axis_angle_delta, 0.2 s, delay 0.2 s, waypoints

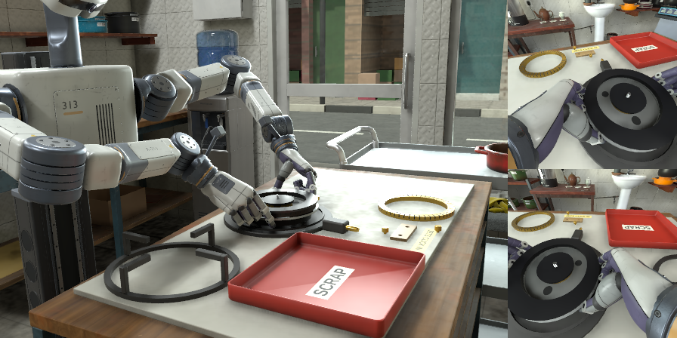R 445 202 36, 1 57 -82, 100 -4 -1, 60, tips 11 -4 124, 13 98 125, 7 44 74, -10 40 66, -21 39 60. L 429 355 37, 11 -55 -83, -98 -22 1, 61, tips 10 4 124, 11 -100 123, 6 -43 73, -10 -40 65, -21 -40 58. Base. Camera 1190 -592 406, -67 71 -23, 73 68 -3

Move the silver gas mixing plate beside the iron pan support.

right position: -0.3 1.1 3.5; rotation: 0.39 -0.50 0.78 1.1; gripper: 4.4; thumb: 0.5 0.5 0.1; index: 0.3 -0.3 0.1; middle: 0.0 0.0 -0.1; ring: 0.0 0.0 -0.2; little: 0.1 0.1 -0.2
left position: 0.0 -0.7 3.5; rotation: -0.20 -0.11 -0.97 1.7; gripper: 4.6; thumb: 0.5 -0.3 0.1; index: 0.4 0.8 0.2; middle: 0.0 0.0 -0.1; ring: 0.0 0.0 0.1; little: 0.0 0.0 0.0
base: 0.0 0.0 0.0
